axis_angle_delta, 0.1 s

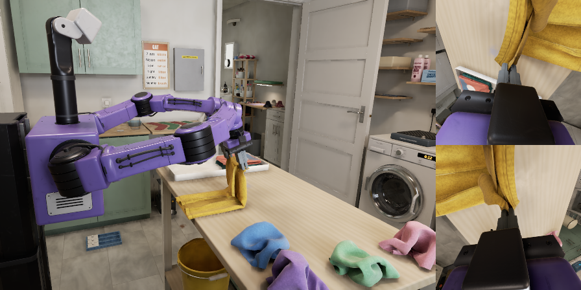R 626 -63 1012, 30 0 -95, 95 0 30, 3. L 633 84 1014, 30 1 -95, -95 1 -30, 6. Base. Camera 100 -996 1357, 40 88 -24, 91 -40 2

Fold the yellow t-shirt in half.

right position: 0.9 0.0 0.0; rotation: 0.02 -0.99 -0.16 0.2; gripper: 0.1
left position: 0.9 0.0 0.0; gripper: 0.8
base: -0.5 0.0 0.0
